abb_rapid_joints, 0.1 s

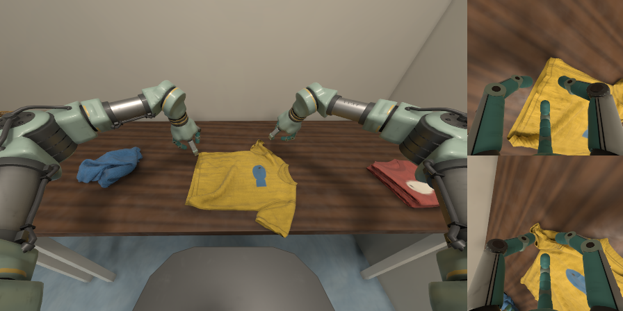R joints 100 35 -99 78 -115 70 24, 701 -197 914, 50 16 -85, -86 -1 -51, 39, tips 0 -27 147, 24 14 147, -24 14 147. L joints 99 33 -94 86 -124 94 -4, 627 171 904, 30 -5 -95, 82 -49 29, 48, tips 0 33 146, 28 -16 146, -28 -16 146. Torso joints 248. Base. Head 0 40. Camera 112 0 1293, 76 0 -65, 0 -100 0
T_ROB_R: MoveAbsJ [99.8,34.8,-99.0,78.1,-115.4,70.2,24.1], vmax, fine, tool0;
T_ROB_R: g_MoveTo 38.7;
T_ROB_R: Set_thumb [0.0,-27.1,146.6];
T_ROB_R: Set_index [23.9,13.9,146.9];
T_ROB_R: Set_middle [-23.6,13.7,146.5];
T_ROB_L: MoveAbsJ [98.8,32.7,-93.7,86.1,-123.5,93.9,-3.8], vmax, fine, tool0;
T_ROB_L: g_MoveTo 48.4;
T_ROB_L: Set_thumb [0.0,32.6,146.2];
T_ROB_L: Set_index [27.5,-15.7,146.2];
T_ROB_L: Set_middle [-28.0,-16.1,146.1];
Set_torso [248.1];
Set_base [0.0,0.0,0.0];
Set_head [0.0,40.1];

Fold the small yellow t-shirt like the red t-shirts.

T_ROB_R: MoveAbsJ [104.7,36.5,-104.0,83.9,-111.7,76.5,17.3], vmax, fine, tool0;
T_ROB_R: g_MoveTo 38.8;
T_ROB_R: Set_thumb [0.0,-28.0,146.8];
T_ROB_R: Set_index [23.8,13.8,146.9];
T_ROB_R: Set_middle [-23.9,13.9,146.5];
T_ROB_L: MoveAbsJ [100.3,33.2,-94.7,89.9,-121.8,98.2,-2.9], vmax, fine, tool0;
T_ROB_L: g_MoveTo 48.3;
T_ROB_L: Set_thumb [0.0,33.0,146.4];
T_ROB_L: Set_index [27.5,-15.6,146.2];
T_ROB_L: Set_middle [-28.2,-16.1,146.1];
Set_torso [247.0];
